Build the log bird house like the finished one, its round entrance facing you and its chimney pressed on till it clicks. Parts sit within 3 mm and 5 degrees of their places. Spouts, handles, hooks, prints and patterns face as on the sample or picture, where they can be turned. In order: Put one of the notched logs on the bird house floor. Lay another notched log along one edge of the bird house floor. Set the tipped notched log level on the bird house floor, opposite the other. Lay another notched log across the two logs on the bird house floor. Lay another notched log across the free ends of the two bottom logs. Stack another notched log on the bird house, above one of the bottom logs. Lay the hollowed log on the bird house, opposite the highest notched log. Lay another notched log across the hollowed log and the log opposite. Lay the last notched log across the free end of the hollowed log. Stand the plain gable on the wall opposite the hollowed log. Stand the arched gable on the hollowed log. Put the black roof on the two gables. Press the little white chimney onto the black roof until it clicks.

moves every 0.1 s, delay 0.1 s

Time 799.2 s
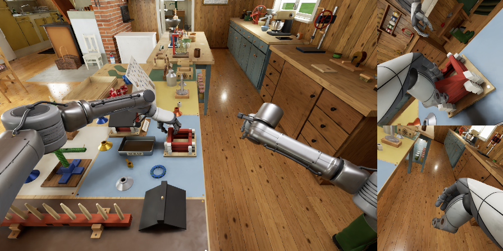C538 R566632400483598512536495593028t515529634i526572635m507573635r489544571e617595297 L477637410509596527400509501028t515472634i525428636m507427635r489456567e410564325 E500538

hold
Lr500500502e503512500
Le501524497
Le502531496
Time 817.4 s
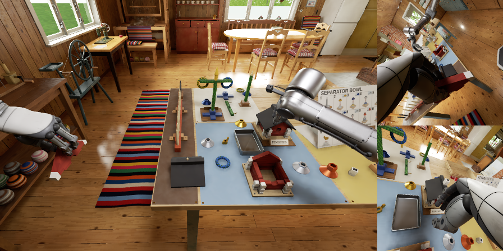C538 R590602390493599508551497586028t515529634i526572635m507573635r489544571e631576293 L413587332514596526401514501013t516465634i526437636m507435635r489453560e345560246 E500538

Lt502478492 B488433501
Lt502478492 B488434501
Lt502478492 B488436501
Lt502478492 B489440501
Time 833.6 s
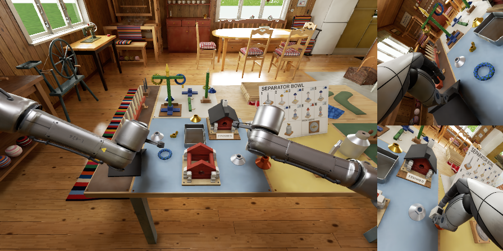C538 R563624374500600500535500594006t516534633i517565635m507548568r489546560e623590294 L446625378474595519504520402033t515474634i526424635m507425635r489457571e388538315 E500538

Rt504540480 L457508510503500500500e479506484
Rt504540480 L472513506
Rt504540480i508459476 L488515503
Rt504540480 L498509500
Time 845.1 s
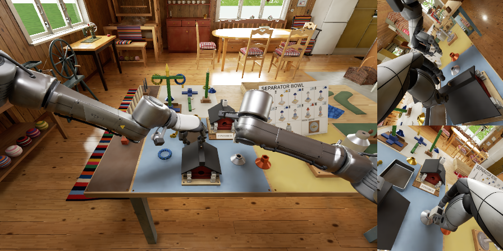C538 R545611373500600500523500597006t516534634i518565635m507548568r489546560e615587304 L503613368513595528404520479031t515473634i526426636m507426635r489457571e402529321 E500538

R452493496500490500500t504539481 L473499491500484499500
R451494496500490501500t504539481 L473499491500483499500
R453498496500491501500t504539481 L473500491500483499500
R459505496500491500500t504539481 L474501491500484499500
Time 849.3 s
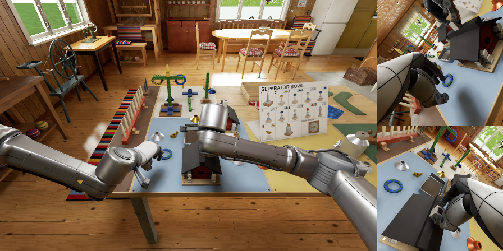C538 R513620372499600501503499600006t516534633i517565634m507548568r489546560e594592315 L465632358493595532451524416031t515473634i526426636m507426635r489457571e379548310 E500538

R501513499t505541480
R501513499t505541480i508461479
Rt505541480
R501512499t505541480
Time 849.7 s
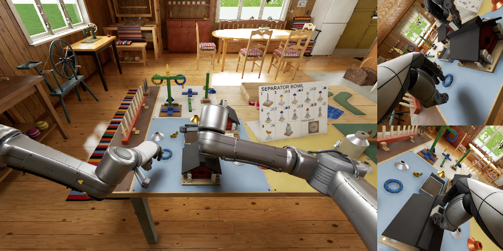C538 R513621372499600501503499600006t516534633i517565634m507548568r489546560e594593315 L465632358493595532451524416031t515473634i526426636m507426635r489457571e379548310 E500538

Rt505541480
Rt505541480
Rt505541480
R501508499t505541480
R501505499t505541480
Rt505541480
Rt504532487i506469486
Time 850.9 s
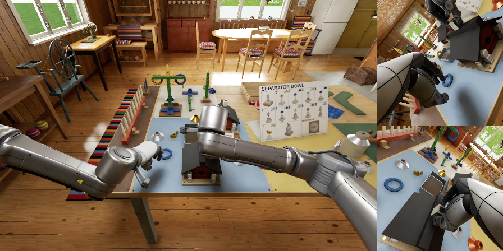C538 R514622371500600500503500600010t516532634i517567635m507548567r489546560e594593314 L465632358493595531451524416031t515473634i526426636m507426635r489457571e379548309 E500538

Rt500498500i500503500
Rt499494500i500506500m500499503r500499503
Ri499508500m500498506r500499506
Rt499497501i499508501m500498508r500499506
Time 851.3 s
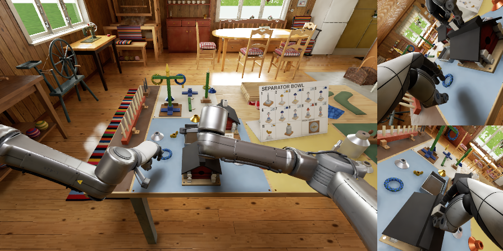C538 R513623371500600500503500600013t515530634i517570635m507548568r489546561e594593314 L465632357493595531451524416031t515473634i526426636m507426635r489457571e379548309 E500538

R501498499i499506501m500499508r500499506
R501490499m500501507r500498506
R500481499t501505499i501497499
R500475499t501517495i502483496m500501500r500499500
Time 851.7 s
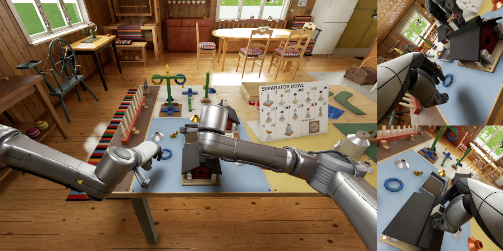C538 R513621371499600500503500600020t515526635i516579636m507546578r489544569e594593314 L465632357493595531451524416031t515473634i526426636m507426635r489457571e379548309 E500538

R502472499t502521494i503478495m500500497r500501497
R507472497t500508497i501491498m500500498r500501498
R515474494t497485503i499514503m500500501r500500501
R527479489t495470504i498527504r500499503e523488494
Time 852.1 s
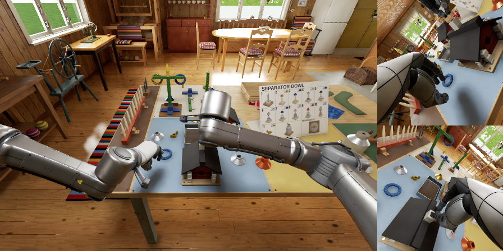C538 R515609371499600500503500600000t518544630i519560631m507547577r489544568e594587316 L465632357493595531451524416031t515473634i526426636m507426635r489457571e379548309 E500538

R537484485t495474503i498523503m500500502
R542486484
R543487484i500504500
R540488485
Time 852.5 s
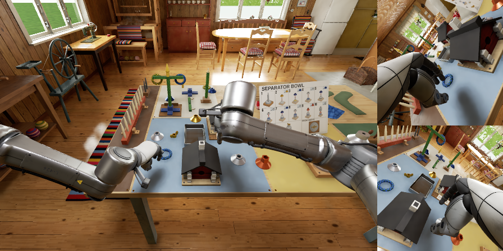C538 R529602365499600500503500600036t513515634i516587636m507547579r489543571e607583311 L465632357493595531451524416031t515473634i526426636m507426635r489457571e379548309 E500538

R536489486
R527492489
R517494493
R508497496
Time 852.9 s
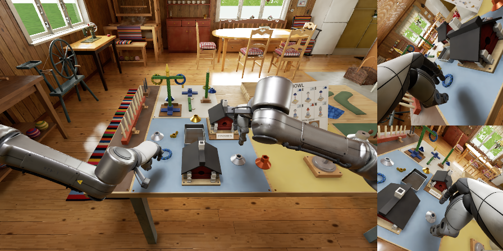C538 R544597360499600500503500600039t512513634i516588636m507547580r489543571e620581302 L465632357493595531451524416031t515473634i526426636m507426635r489457571e378548309 E500538

hold
hold
hold
hold
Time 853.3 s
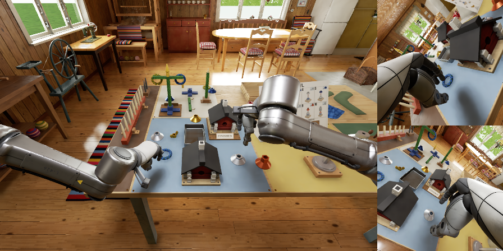C538 R546597359499600500503500600039t512513634i516588636m507547580r489543571e622580301 L465632357493595531451524416031t515473634i526426636m507426635r489457571e379548309 E500538

hold
hold
hold
hold
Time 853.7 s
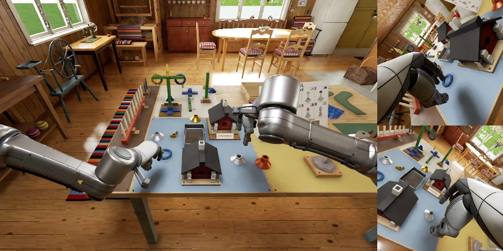C538 R546597359499600500503500600039t512513634i516588636m507547580r489543571e622580301 L465632357493595531451524416031t515473634i526426636m507426635r489457571e379548309 E500538

hold
hold
hold
hold
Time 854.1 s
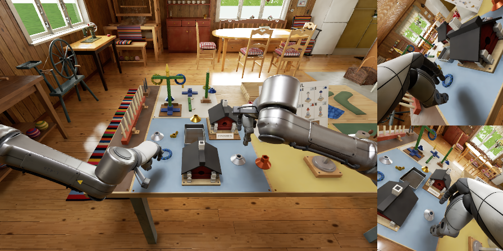C538 R546597359499600500503500600039t512513634i516588636m507547580r489543571e622580301 L465632357493595531451524416031t515473634i526426636m507426635r489457571e379548309 E500538

done
